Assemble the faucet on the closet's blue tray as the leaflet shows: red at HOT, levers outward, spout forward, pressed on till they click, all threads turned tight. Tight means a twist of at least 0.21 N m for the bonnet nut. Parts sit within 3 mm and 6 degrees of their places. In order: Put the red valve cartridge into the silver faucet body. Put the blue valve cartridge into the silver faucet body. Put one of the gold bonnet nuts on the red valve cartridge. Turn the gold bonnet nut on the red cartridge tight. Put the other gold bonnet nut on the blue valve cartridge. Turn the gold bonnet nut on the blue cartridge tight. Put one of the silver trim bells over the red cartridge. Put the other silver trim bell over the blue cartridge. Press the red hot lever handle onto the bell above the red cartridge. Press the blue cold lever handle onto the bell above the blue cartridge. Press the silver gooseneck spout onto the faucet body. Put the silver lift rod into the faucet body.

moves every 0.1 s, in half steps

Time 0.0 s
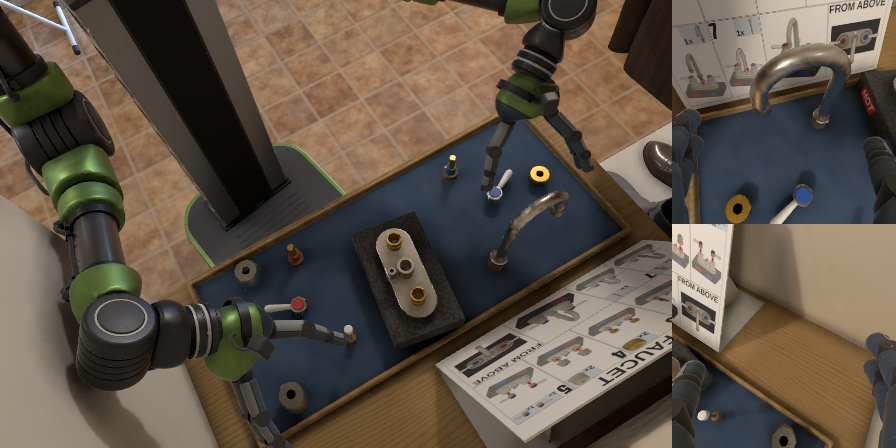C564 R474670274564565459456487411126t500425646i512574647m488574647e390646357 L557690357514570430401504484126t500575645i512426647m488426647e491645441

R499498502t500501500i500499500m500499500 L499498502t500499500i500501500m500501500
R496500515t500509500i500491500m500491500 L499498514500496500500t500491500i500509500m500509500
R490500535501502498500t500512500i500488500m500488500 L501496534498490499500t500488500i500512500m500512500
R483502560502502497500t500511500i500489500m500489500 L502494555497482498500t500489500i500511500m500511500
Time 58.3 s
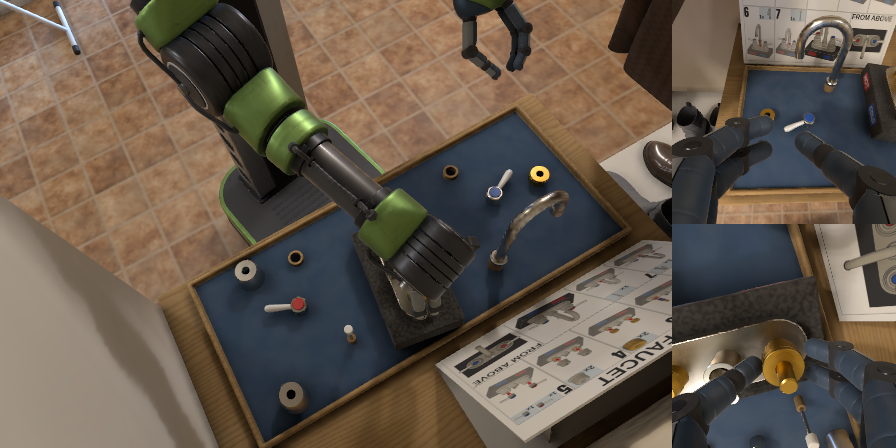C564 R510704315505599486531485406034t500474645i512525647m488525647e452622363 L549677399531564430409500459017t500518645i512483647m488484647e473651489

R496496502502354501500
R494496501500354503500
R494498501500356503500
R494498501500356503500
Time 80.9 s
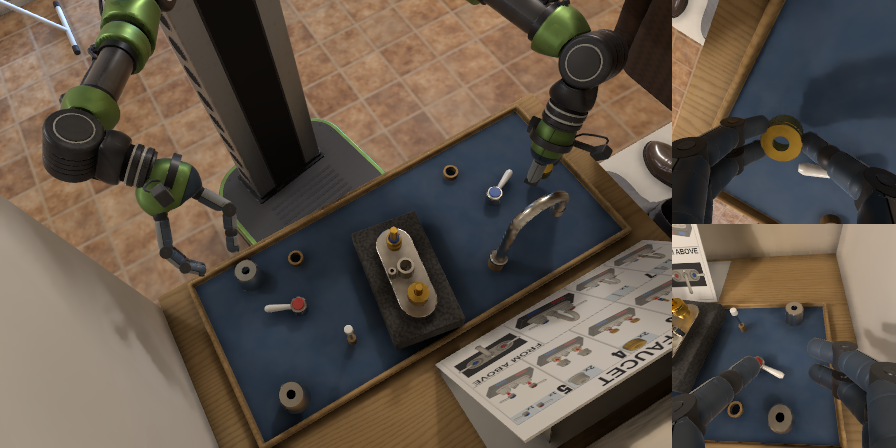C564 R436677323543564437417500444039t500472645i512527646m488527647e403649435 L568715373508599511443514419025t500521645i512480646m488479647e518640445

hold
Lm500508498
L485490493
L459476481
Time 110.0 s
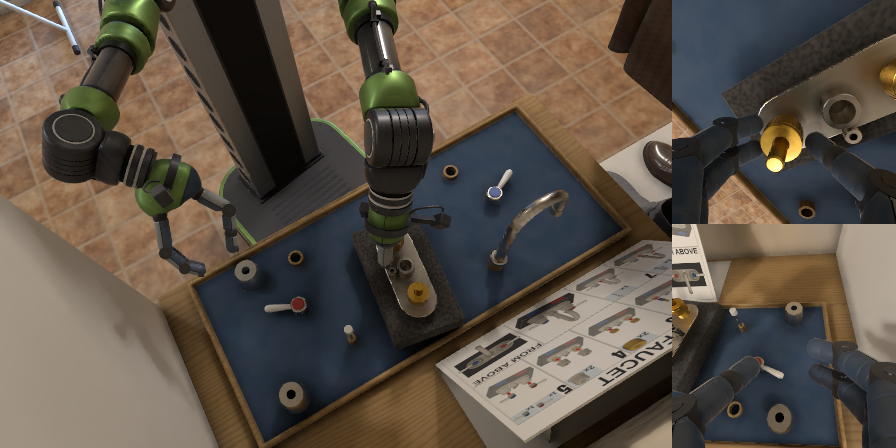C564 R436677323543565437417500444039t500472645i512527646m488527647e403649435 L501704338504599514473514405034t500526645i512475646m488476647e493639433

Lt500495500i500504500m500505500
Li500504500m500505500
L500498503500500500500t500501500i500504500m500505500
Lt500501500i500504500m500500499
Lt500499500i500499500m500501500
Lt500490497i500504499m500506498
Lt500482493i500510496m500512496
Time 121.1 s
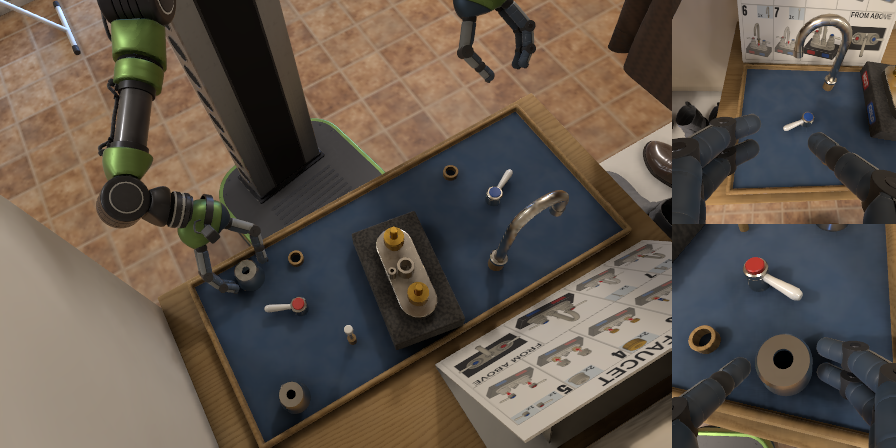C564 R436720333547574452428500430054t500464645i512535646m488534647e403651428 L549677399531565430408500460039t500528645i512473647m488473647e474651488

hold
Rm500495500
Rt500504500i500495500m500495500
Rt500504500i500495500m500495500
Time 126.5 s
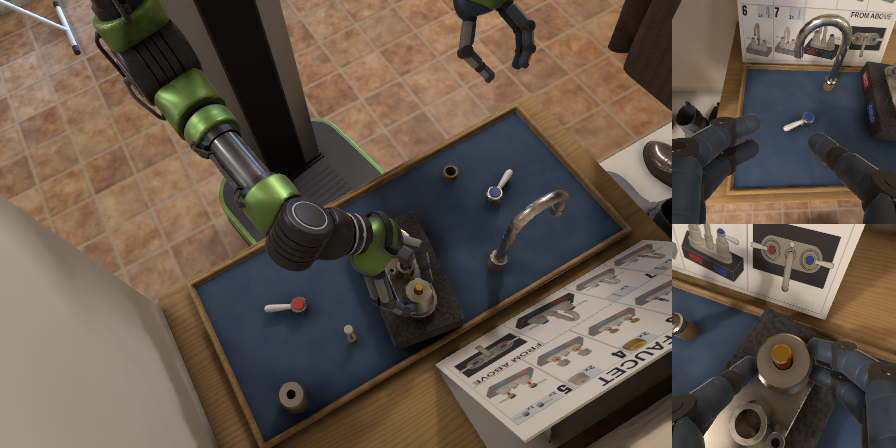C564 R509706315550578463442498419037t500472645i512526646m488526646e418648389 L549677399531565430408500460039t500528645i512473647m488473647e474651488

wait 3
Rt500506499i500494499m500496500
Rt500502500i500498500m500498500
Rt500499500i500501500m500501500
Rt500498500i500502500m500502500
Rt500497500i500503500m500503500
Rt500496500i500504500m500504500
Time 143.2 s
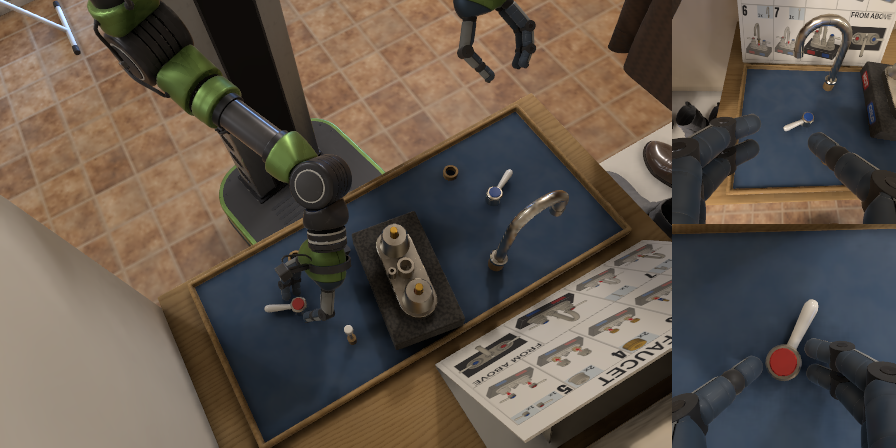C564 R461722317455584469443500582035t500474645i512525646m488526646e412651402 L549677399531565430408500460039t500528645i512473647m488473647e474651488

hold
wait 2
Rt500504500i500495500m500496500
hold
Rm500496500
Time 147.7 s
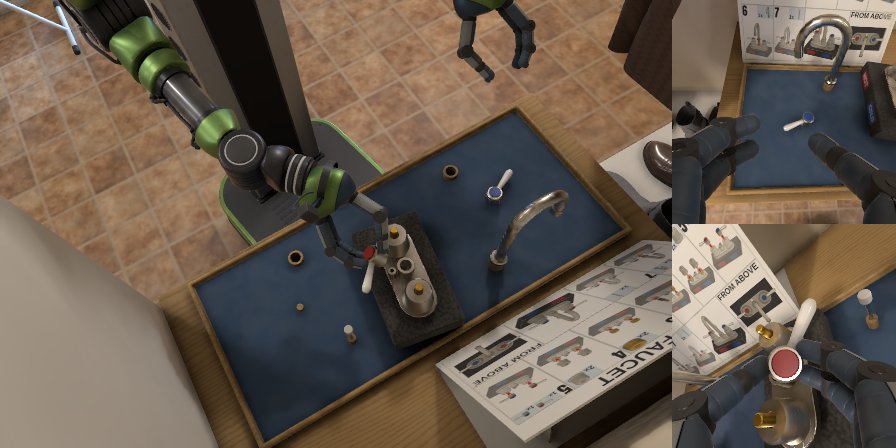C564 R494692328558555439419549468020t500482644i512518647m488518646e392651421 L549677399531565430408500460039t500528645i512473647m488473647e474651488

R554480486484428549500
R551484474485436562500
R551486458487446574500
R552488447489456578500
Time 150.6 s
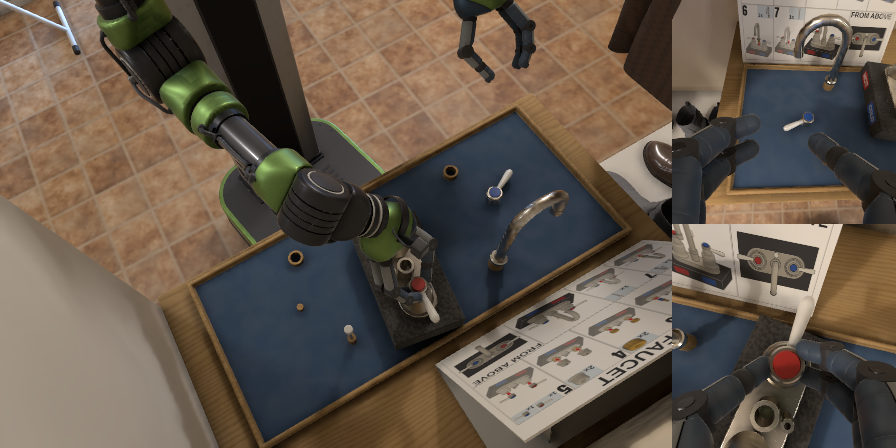C564 R510697316536584459431494427017t500483643i512517646m488517645e420648390 L549677399531565430408500460039t500528645i512473647m488473647e474651488

hold
hold
R499500502500510503500
R499500502501516506500
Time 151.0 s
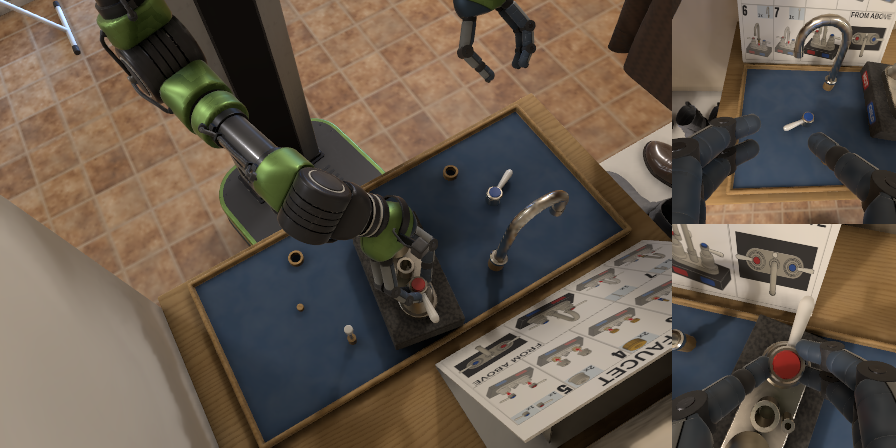C564 R510698316535584458430494429017t500483643i512517646m488517645e420648390 L549677399531565430408500460039t500528645i512473647m488473647e474651488

R500506500
R500516500
R498522499500504500500
R498524499
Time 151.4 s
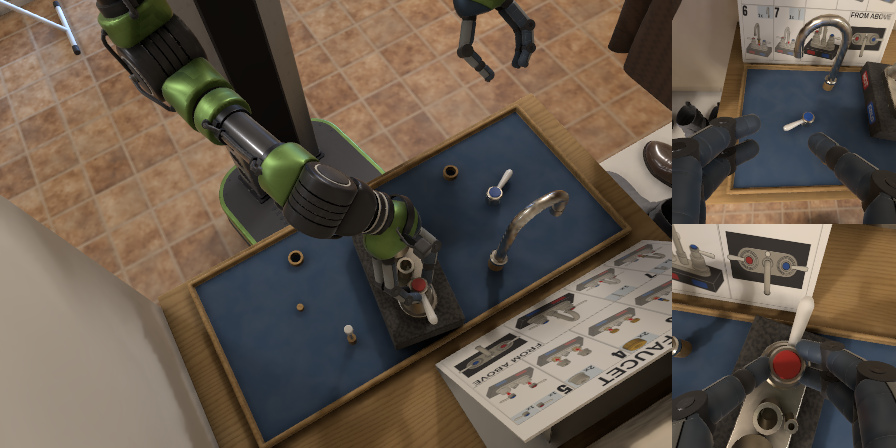C564 R510698316532584457426493433017t500484643i512518646m488517645e420648391 L548677399531565430408500460039t500528645i512473647m488473647e474651488

R500528497
R500530497t500530483i500472487
R500530497
hold
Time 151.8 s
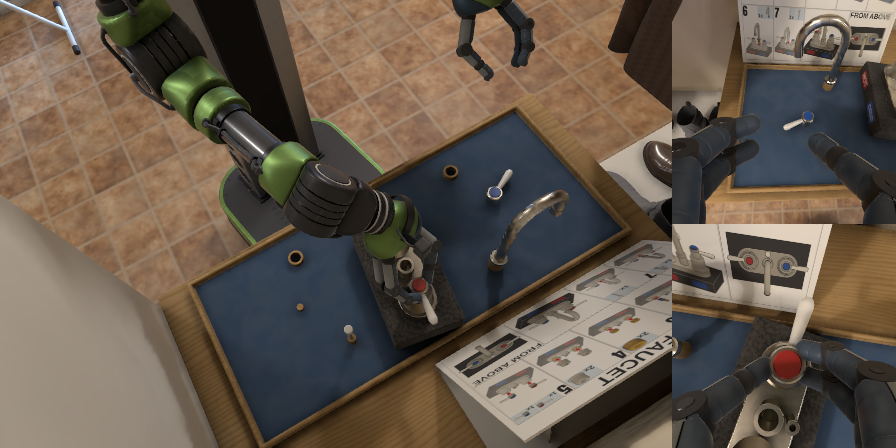C564 R510698316532584456426493433017t500484642i512518646m488517644e420648390 L548677400531564430408500460039t500528645i512473647m488473647e474651488

R497520498
R496508499
R494500501
R494492501
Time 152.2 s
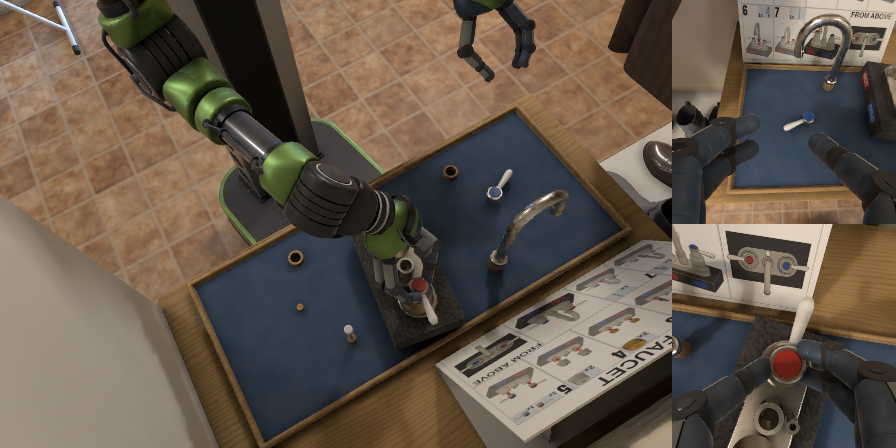C564 R510698316531584456426493433017t500484642i512518646m488517645e420648391 L549677399531565430408500460039t500528645i512473647m488473647e474651488

R494490501
R494488501
hold
hold
hold
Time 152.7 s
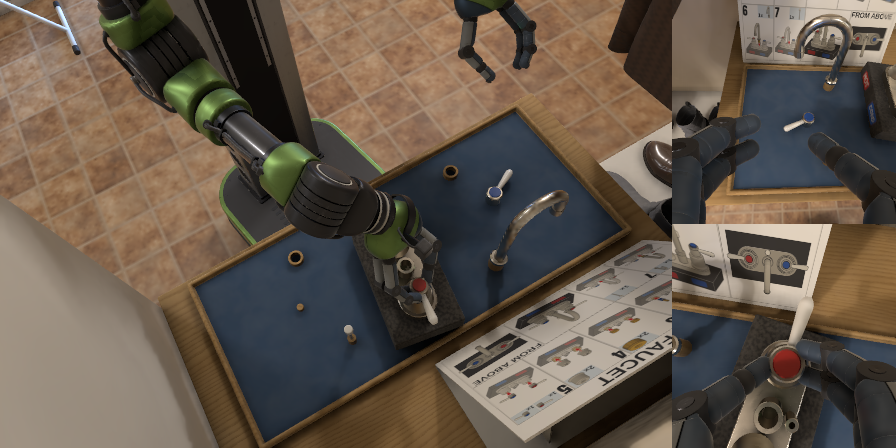C564 R510698316531585457426493433017t500484643i512518646m488517645e420649391 L549677399531565430408500460039t500528645i512473647m488473647e474651488

R497494500t500516493i500485494m500487495
R497498500t500501500i500499500m500499500
Rt500499500i500501500m500501500
R496498502t500498500i500503500m500503500
R496492502t500498500i500503500m500503500
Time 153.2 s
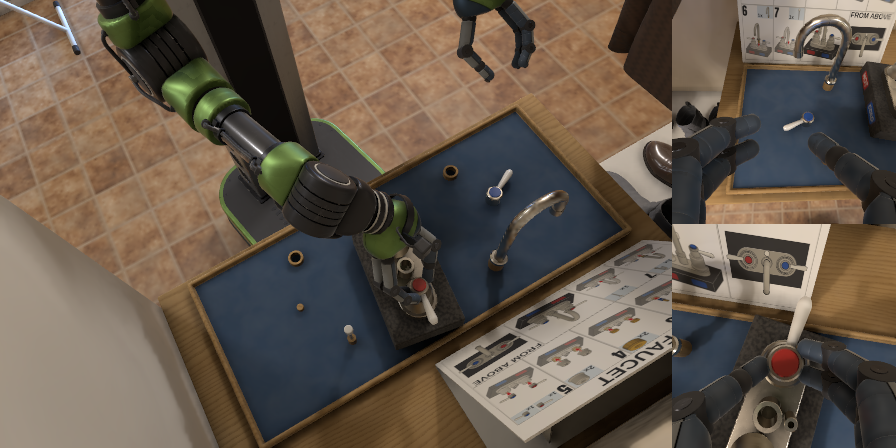C564 R509698316531585457426493433022t500480644i512520647m488519645e420648391 L548677399531565430408500460039t500528645i512473647m488473647e474651488

R496484505t500499499
R494470508
R493460509
R491454511
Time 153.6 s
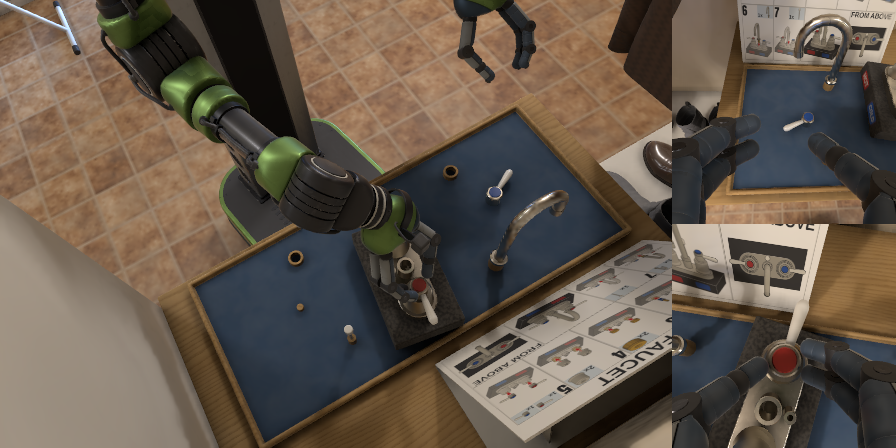C564 R509694316531585457426493433025t500479643i512522647m488521645e419649392 L549677399531565430408500460039t500528645i512473647m488473647e474651488

R491456511t500499501i500503499m500502500
R494468508t500497502i500503500m500503501
R496482505t500497502i500502500
Rt500497501m500502501
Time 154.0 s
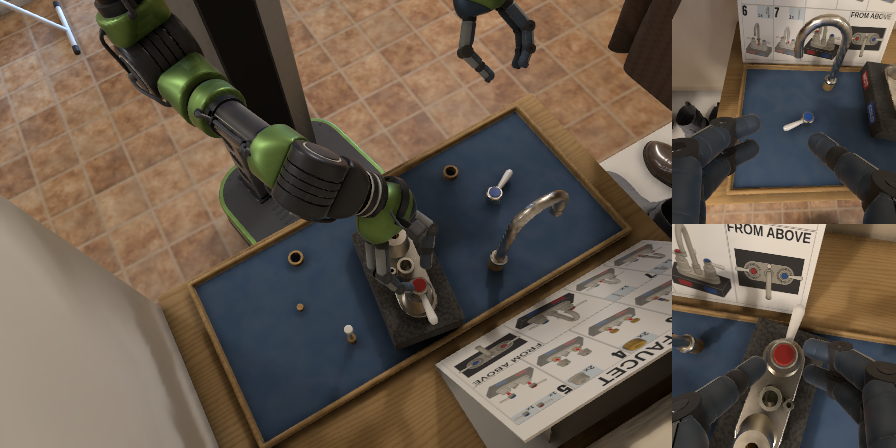C564 R508688317531584457426493433030t500477645i512524647m488523646e418649392 L549677399531565430408500460039t500528645i512473647m488473647e474651488

Rt500498501
hold
Rm500501500
R482494501 L498510486503508500500t500498500i500502500m500502500
R451486497497502498500 L500530462510522503500t500492498i500507498m500507498
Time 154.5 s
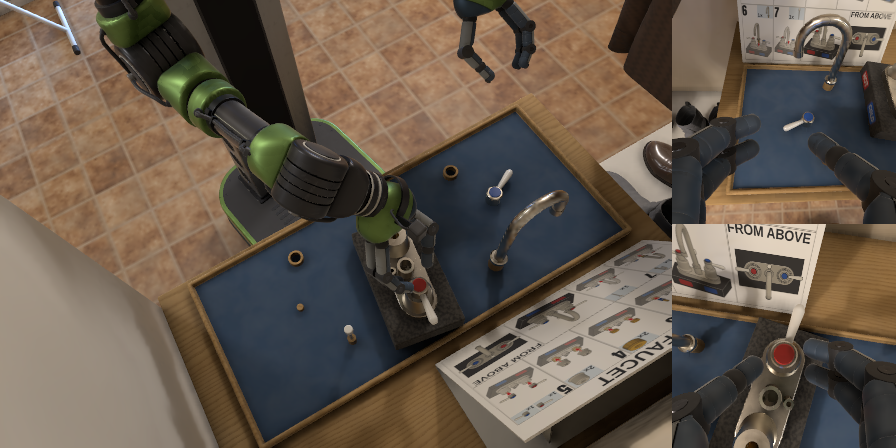C564 R508688318531585457426493433033t500475646i512524647m488524646e418649393 L549677399531565430408500460038t500528645i512473647m488473647e474651488

R412476495495504493500 L500554432521540506500t500497499i500503499m500503499
R379470492491506488500 L502570413529556508500t500501500i500499500m500500501
R358466490488508483500 L501576404533566506500t500503501i500497501m500498501
R347468491485510480500 L501576409536568503500
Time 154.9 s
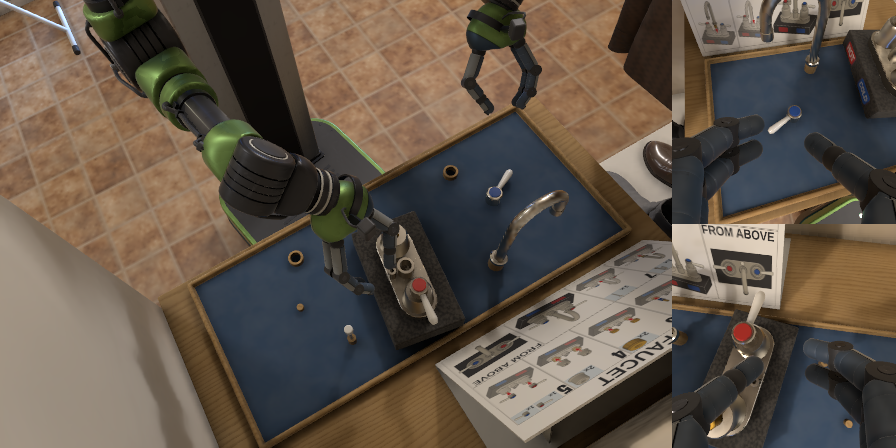C564 R491684316535581453424495435033t500475646i512524647m488524646e409652400 L549688386510575434401501486034t500526645i512475646m488475647e492652477

R342470490483512479500 L499572418536566500500t500501501
R339474491482512481500 L498570428535562497500
R339478491482512481500 L500568436531556496500
R339482491484512482500 L499568446528550494500
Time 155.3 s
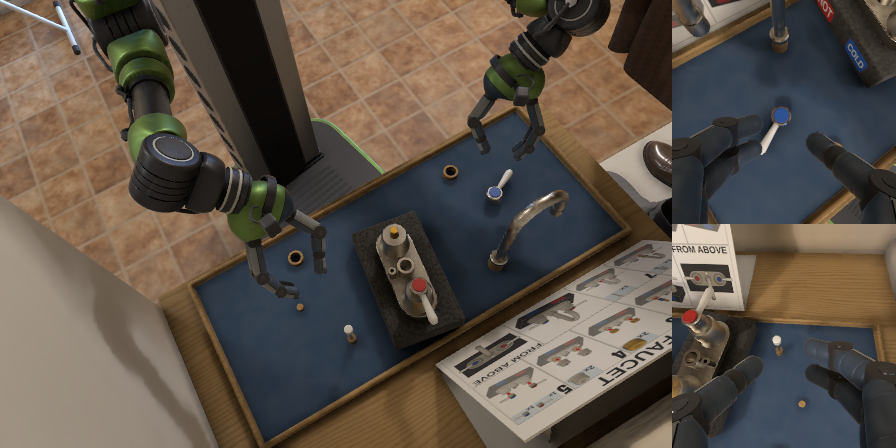C564 R469680314540573445420498439033t500475646i512524647m488524646e400652415 L548699375491585448402501518035t500527645i512475646m488475647e510646458

R354486492486510486500 L498562458522542495500
R378490493489508489500 L498552470517532495500
R412494495492506494500 L498538483511520496500
R450498499
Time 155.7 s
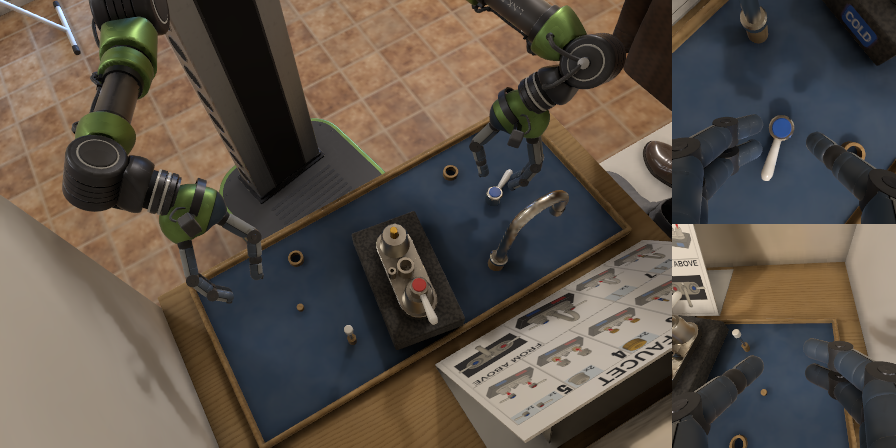C564 R445677312543565437417501444033t500475646i512524647m488524646e401652423 L548710367482591462409500541035t500527646i512475646m488475647e518639445

R477498500 L498508499
hold
hold
hold
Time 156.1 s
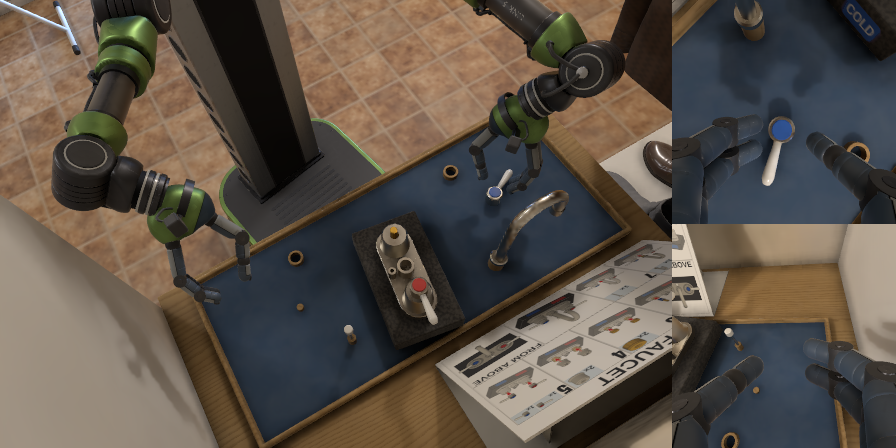C564 R442677312543564436417500445033t500475646i512524647m488524646e401651424 L548711367483591463410500543035t500527646i512475646m488475647e519638443

hold
hold
hold
L500500503
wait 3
L498514499
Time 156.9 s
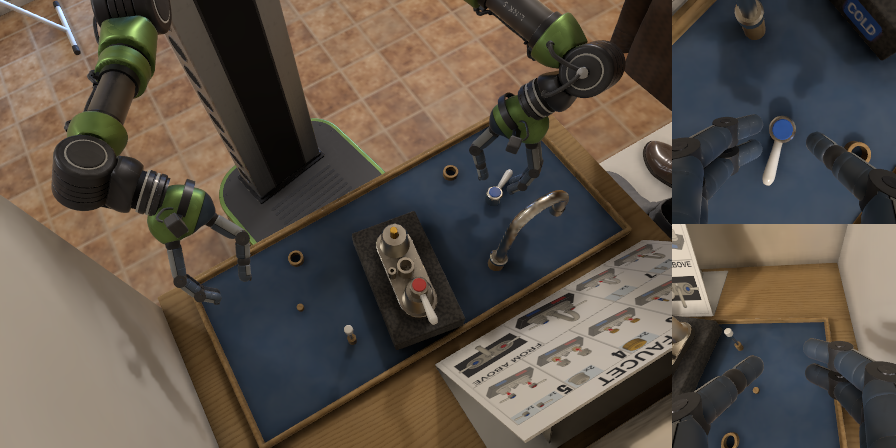C564 R442677312543564436417500445033t500475646i512524647m488524646e401651424 L548712367483591463410500543035t500527646i512475646m488475647e519638443

L498530496
L497544495
L497546495
L495540496
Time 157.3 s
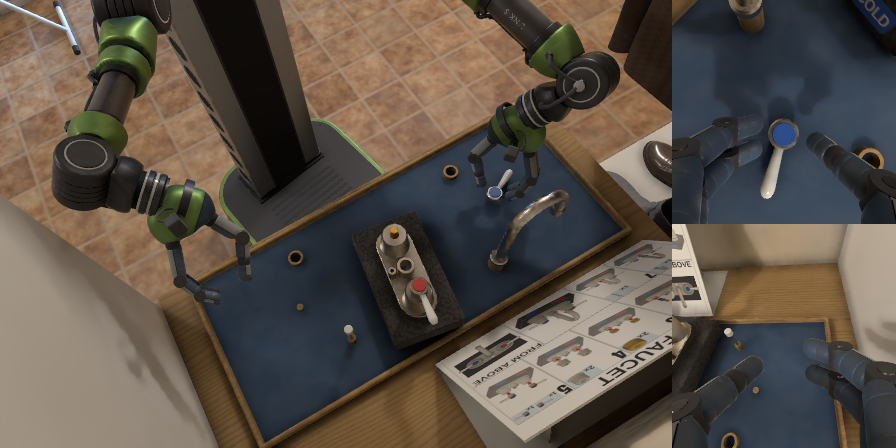C564 R442677312543564436417500445033t500475646i512524647m488524646e401651424 L548717366482591463410500543035t500527646i512475646m488475647e521636441

L495530496
L496518499
hold
hold
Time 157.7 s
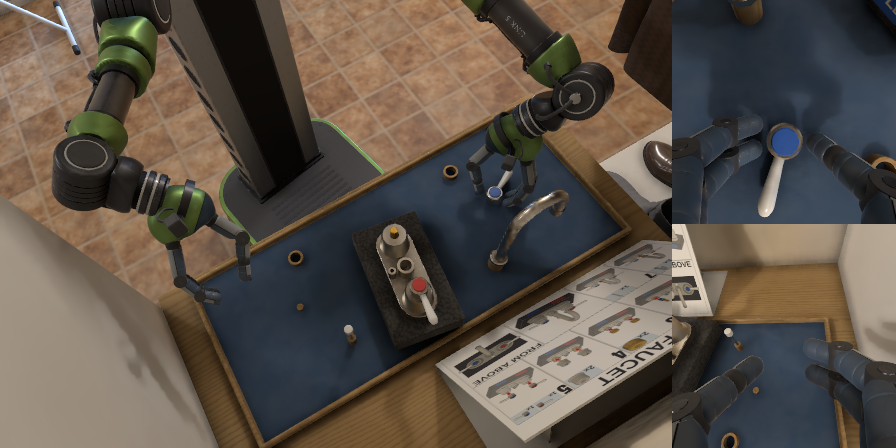C564 R442677312543564436417500445033t500475646i512524647m488524646e401651424 L548722365483591463410500543035t500527646i512475646m488475647e523634438

hold
hold
Lt500495500i500505500m500505500
hold
Lt500495500i500505500m500505500
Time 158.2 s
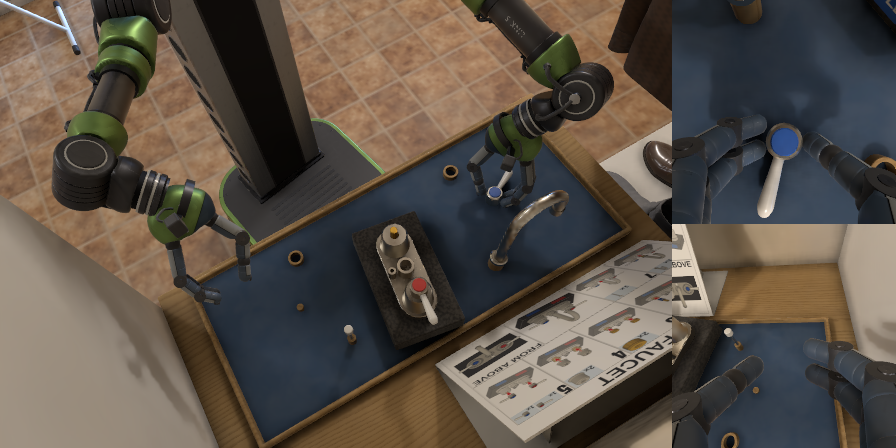C564 R442677312543564436417500445033t500475646i512524647m488524646e401651424 L548722365483591463410500543029t500524646i512478647m488478647e523634438

Lt500495500i500505500m500505500
Lt500498500i500501500m500502500
Lt500494498i500504499m500504499
Lt500490496i500506498m500507497
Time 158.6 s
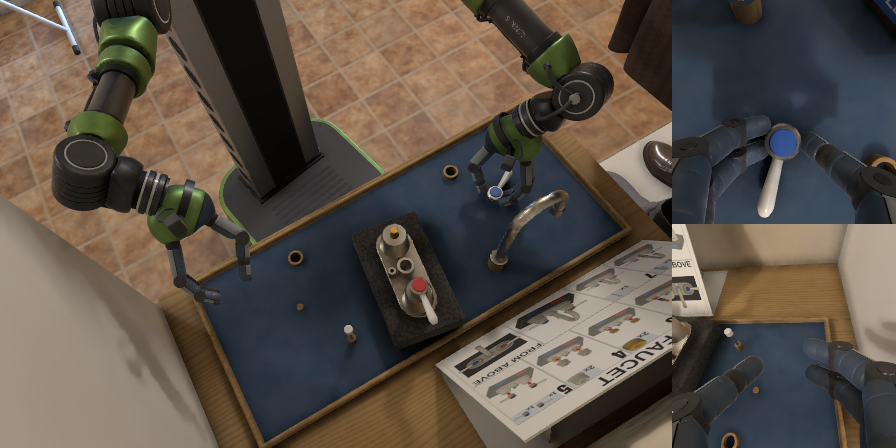C564 R442677312543564436417500445033t500475646i512524647m488524646e401651424 L548722365483591463410500543021t500520645i512481646m488481647e523634438

Lt500488495i500509497m500509496
Li500508497m500509497
Lt500491497i500507498
L499498502t500493498i500505498m500507498
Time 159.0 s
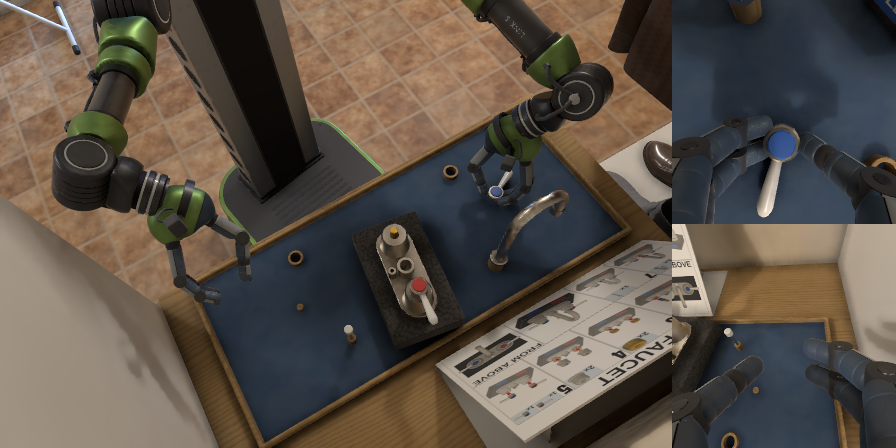C564 R442677312543564436417500445033t500475646i512524647m488524646e401651424 L548722365483591463410500543019t500518644i512482646m488482646e523634438

Li500505499
hold
Lt500493498
L499494502
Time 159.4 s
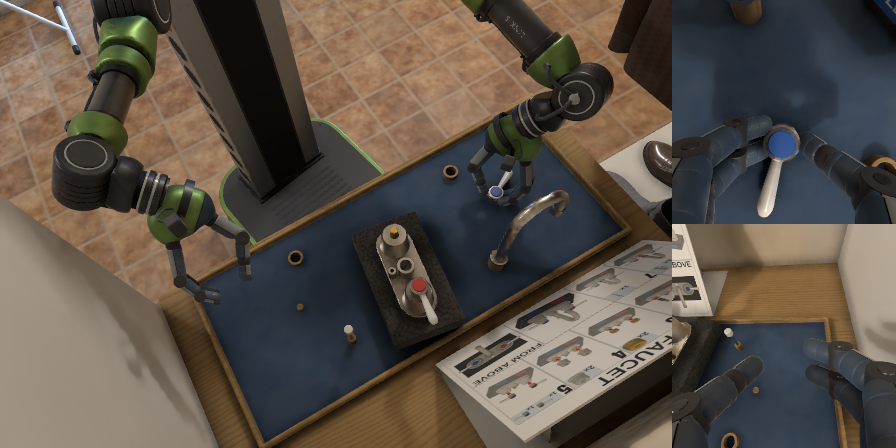C564 R442677312543564436417500445033t500475646i512524647m488524646e401651424 L548722365483591463410500543020t500519645i512482646m488482646e523634438

L499488502
L499476502
L499466502
L499460502
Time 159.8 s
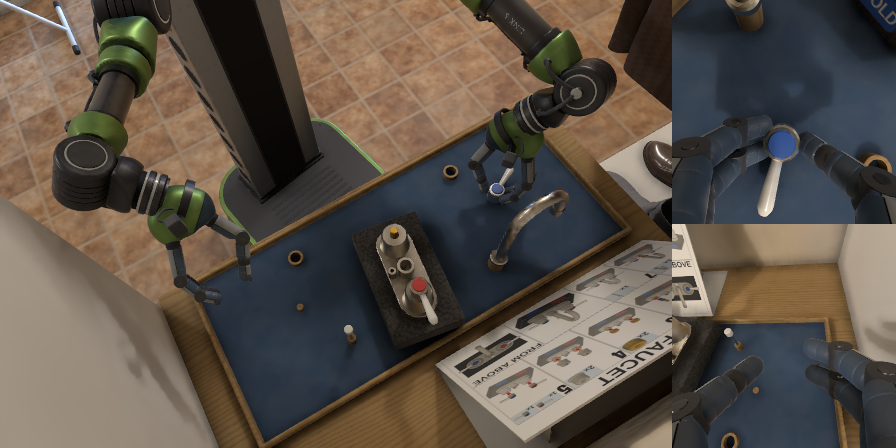C564 R442677312543564436417500445033t500475646i512524647m488524646e401651424 L548719365483591463409500543020t500519645i512482646m488481646e521635440

L499458502i500506498m500508498
L498464503500502500500t500491497i500507497m500509497
Lt500490497i500508497m500510497
Lt500489496i500508497m500511496
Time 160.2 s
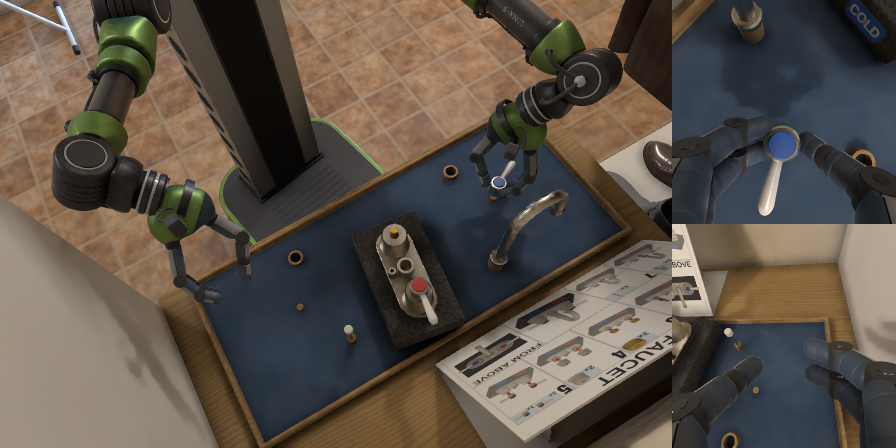C564 R442677312543564436417500445033t500475646i512524647m488524646e401651424 L548713365482591463410500543019t500518645i512483646m488482646e520637441

hold
hold
L482484491500494500500
L460468479501486498500
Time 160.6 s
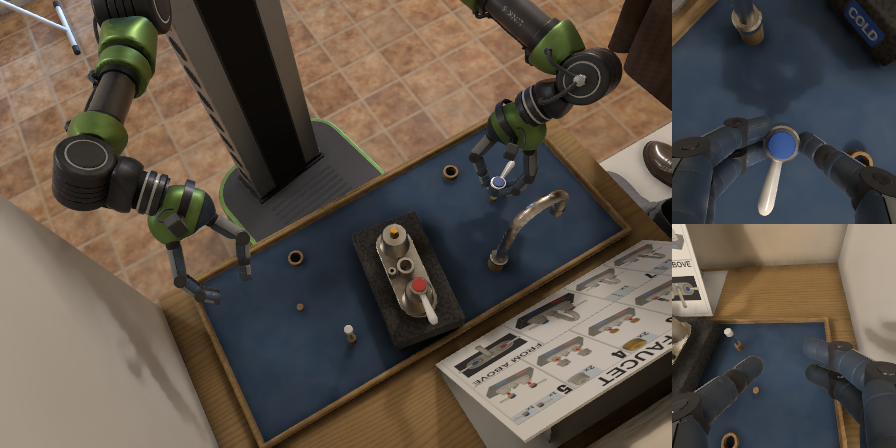C564 R442677312543564436417500445033t500475646i512524647m488524646e401651424 L546712365483591463409500542019t500518644i512483646m488482646e519637442

L433448465502474497500
L413434455502462497500
L397422447502452497500
L386414441504444498500
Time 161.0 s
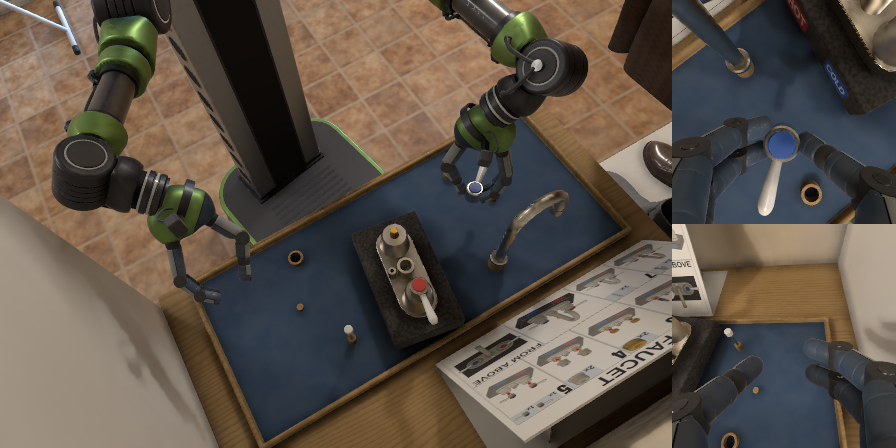C564 R442677312543564436417500445033t500475646i512524647m488524646e401651424 L533702357493593463402502522019t500518644i512483646m488482646e510643446

L380412439505436497500
L377416436507430498500
L372430433507422498500
L374446434507418501500
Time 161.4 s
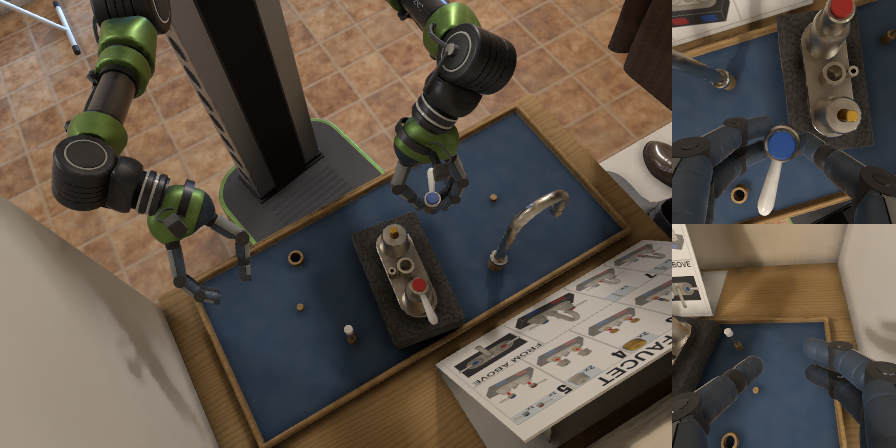C564 R442677312543564436417500445033t500475646i512524647m488524646e401651424 L514690346510594468402504482019t500518644i512483646m488482646e499646448

L391478445504428501500
L417504457502444501500
L450514476500466503500
L477510490499482502500
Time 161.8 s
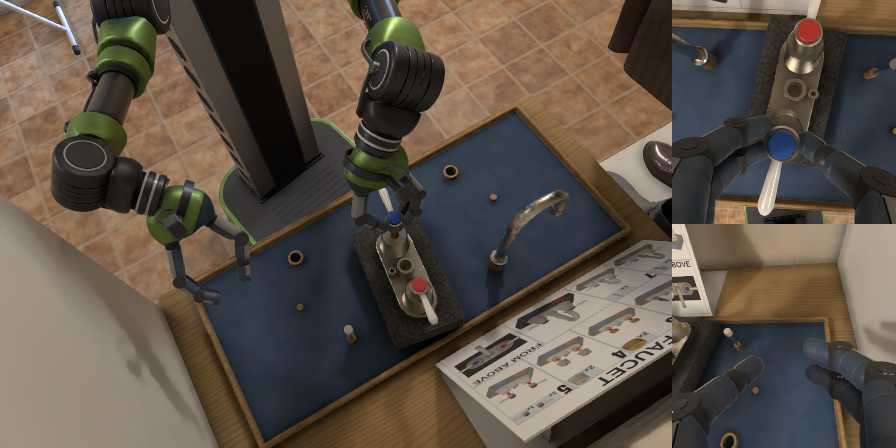C564 R442677312543564436417500445033t500475646i512524647m488524646e401651424 L501689339518595474411504454019t500518644i512483646m488482646e493646446

hold
hold
L499500504
hold
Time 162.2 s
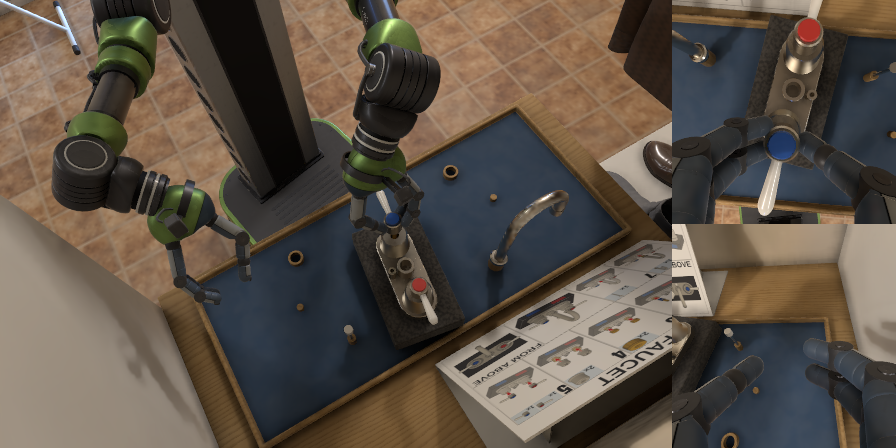C564 R442677312543564436417500445033t500475646i512524647m488524646e401651424 L501690339518595474412504452019t500518644i512483646m488482646e492646446

L499504504
L500510503501500498500
L500518503
L502520501
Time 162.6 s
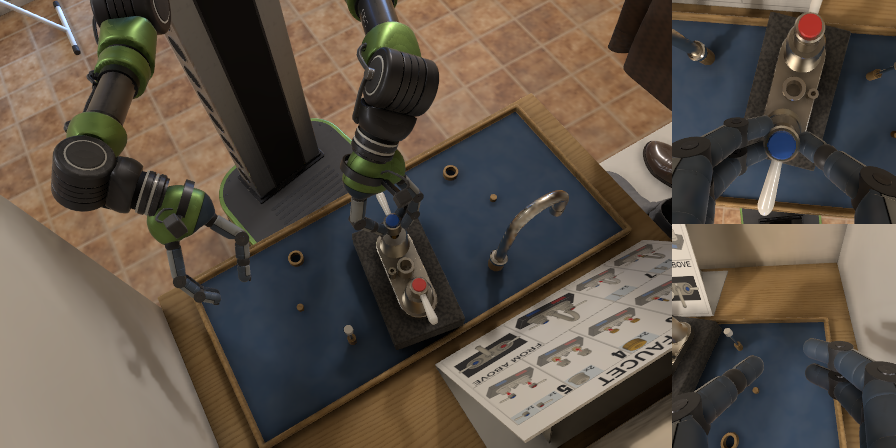C564 R442677312543564436417500445033t500475646i512524647m488524646e401651424 L501692339519595475412505452019t500518644i512483646m488482646e492646447

L500518503
hold
Lt500490497
hold
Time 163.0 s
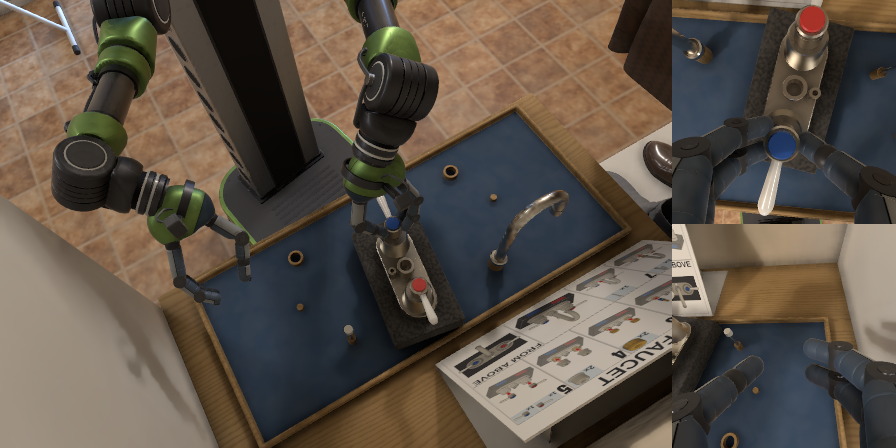C564 R442677312543564436417500445033t500475646i512524647m488524646e401651424 L501694339519595475412505452019t500518645i512483646m488482646e492646447

hold
hold
hold
L500506503t500481492i500514495m500518493
L500514503t500471485i500523490m500526488
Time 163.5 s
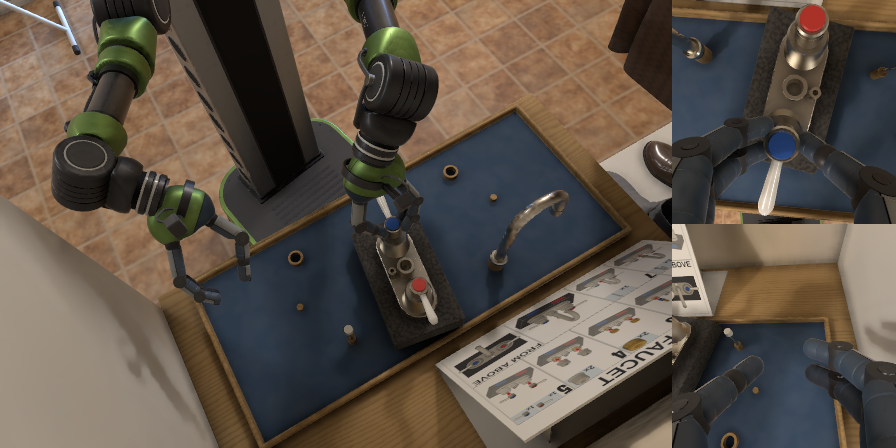C564 R442677312543564436417500445033t500475646i512524647m488524646e401651424 L501694339519595475412505452018t500518644i512483646m488482646e492646447

L500522503t500469482i500525488m500528486
L500522503t500469483m500529486
Lt500470484i500524489
L500508503
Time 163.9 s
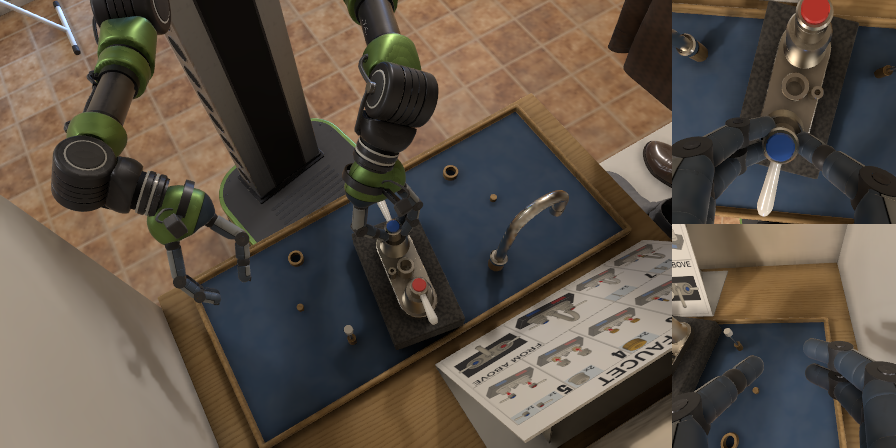C564 R442677312543564436417500445033t500475646i512524647m488524646e401651424 L501697339519595475412505452016t500516644i512484645m488482646e492646447

Lt500471484
hold
L499500504500500500500
hold
L499504504
L500512503500500500500
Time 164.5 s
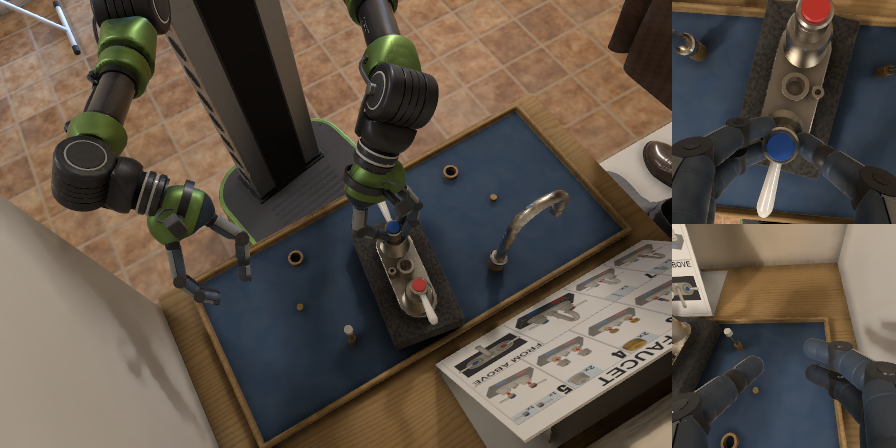C564 R442677312543564436417500445033t500475646i512524647m488524646e401651424 L501698338519595475412505452016t500516643i512484646m488482646e492646446

L500518503
L500524503
L500528503
L503532502t500470483m500528488
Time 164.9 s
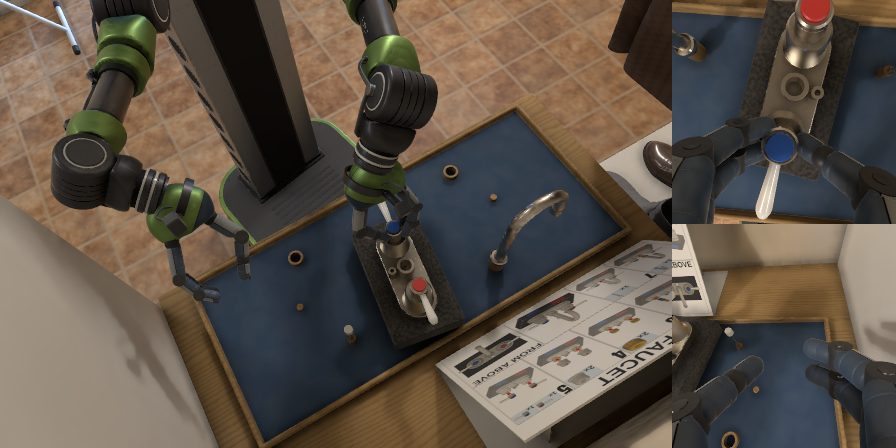C564 R442677312543564436417500445033t500475646i512524647m488524646e401651424 L501698338519595474412505452016t500516643i512484645m488482645e492645446

L503532502
hold
L502524504
L501514506
L501504506
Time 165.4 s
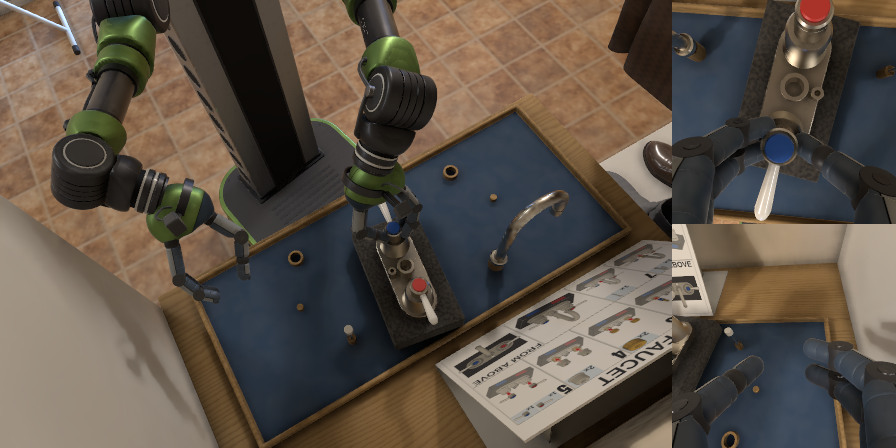C564 R442677312543564436417500445033t500475646i512524647m488524646e401651424 L501698338519595475412505452016t500515643i512484645m488481645e492645446

L499494507
L499490507
L499488507
hold
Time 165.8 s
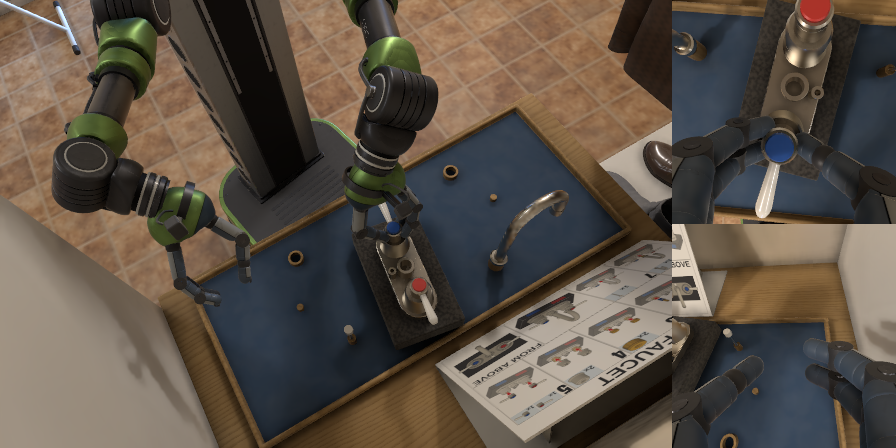C564 R442678311543564436417500445033t500475646i512524647m488524646e401652424 L501698338519595476412505452016t500516643i512484646m488481646e492646446

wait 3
L501494506t500476488i500519492m500522492
L501498506t500492497i500507498m500508498
Lt500501500i500499500m500499500
Lt500502500i500498500m500498500
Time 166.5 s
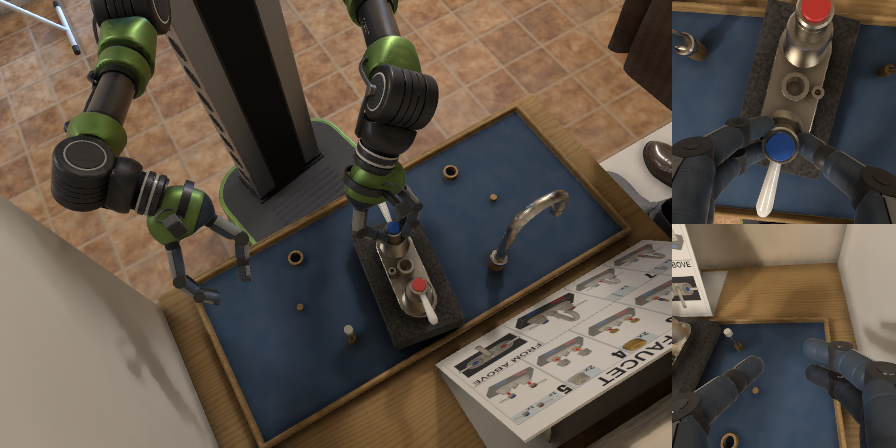C564 R442677312543564436417500445033t500475646i512524647m488524646e401651424 L501698338519595475412505452019t500518644i512483646m488481646e492646446

L498492506t500502500i500497500m500497500
L498482506t500502500i500497500m500496500
L497468508i500498499m500497500
L497458508t500501499i500499499
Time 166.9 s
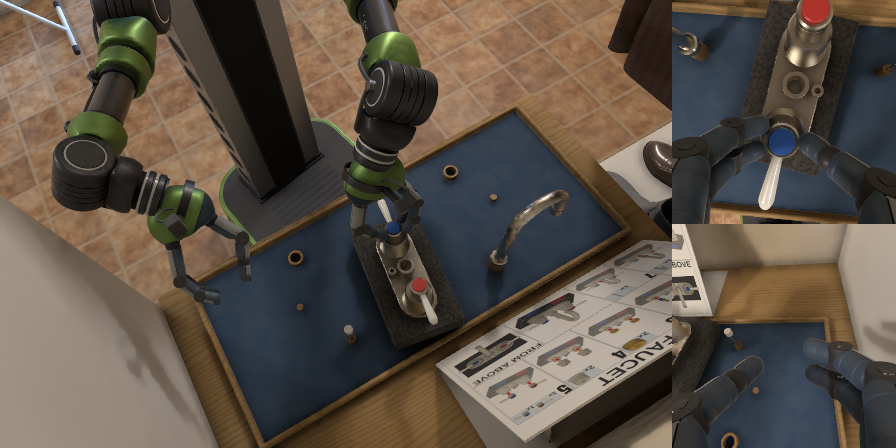C564 R442677312543564436417500445033t500475646i512524647m488524646e401651424 L501696339519595475412505452026t500521644i512480646m488477646e492646447

L495452506
L495454506t500501500i500497500
L498466506t500502502
L499480504t500503502i500497501m500499500
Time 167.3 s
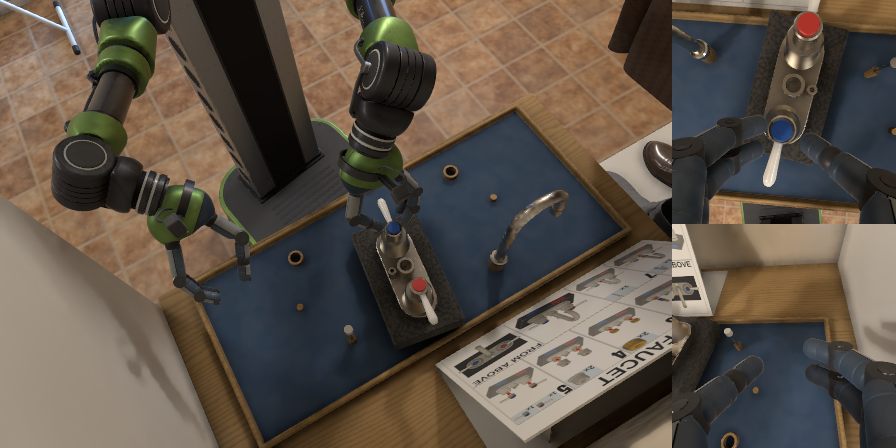C564 R442677312543564436417500445033t500475646i512524647m488524646e401651424 L500689340519595475412505452028t500522644i512478646m488476646e492646447

Lt500503501
hold
hold
hold
R533502513498492499500t500503500i500498500m500498500 L520492526493502499500
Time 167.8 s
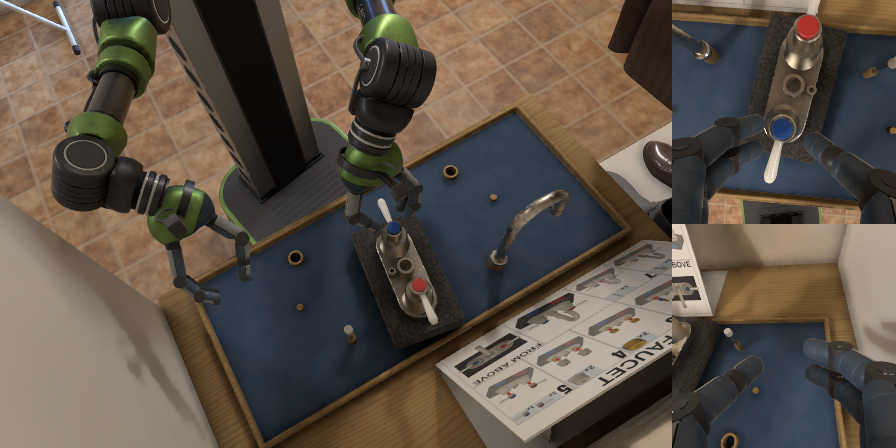C564 R442677312543564436417500445033t500475646i512524647m488524646e401651424 L500688340519595475412505452032t500525645i512476647m488476646e492646447

R570506522495484496500t500506498i500495499m500496499 L540484552487504497500
R612510535493474492500t500503499i500498499m500498499 L566476585478508495500
R641512545492470491500t500499500i500501500m500500501 L582472606474512495500t500501501
R657514550489468489500m500501501 L592470619471516492500
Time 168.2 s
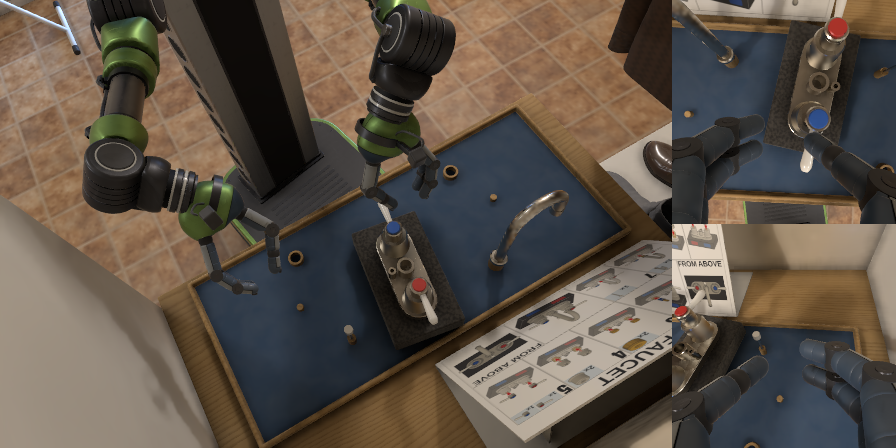C564 R454679315550562439422501437026t500479644i512521646m488522646e399652423 L507685348519592467411503455032t500525645i512476647m488476646e492650460

R664516550490468487500 L594472623467518490500
R664516550488470486500 L594474623467518487500
R664518550490472484500 L594478623467516487500
R664520550490474484500 L596480621467512487500
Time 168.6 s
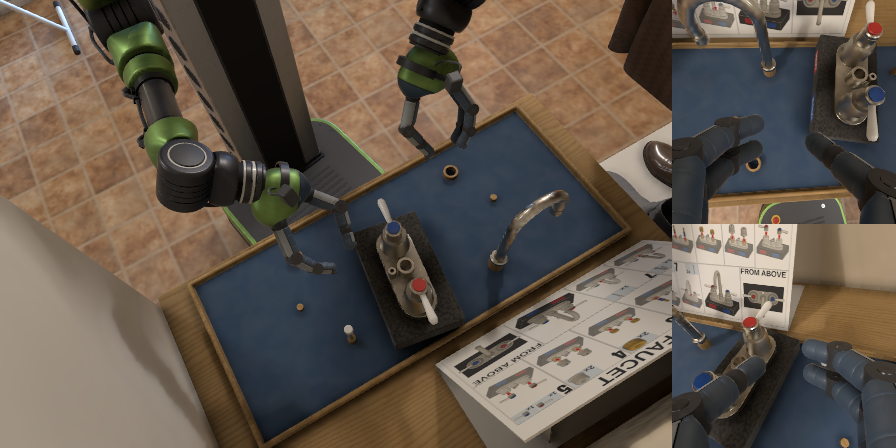C564 R481681323563555445434501425030t500476645i512523646m488523647e398652418 L522681367520584449407500463033t500526646i512476647m488476646e488652479

R665524549491476485500 L597484622467506487500
R665528549490480487500 L597488622469498488500
R664532550491482488500 L594490620471492488500
R663540549492486491500 L581494604477486490500
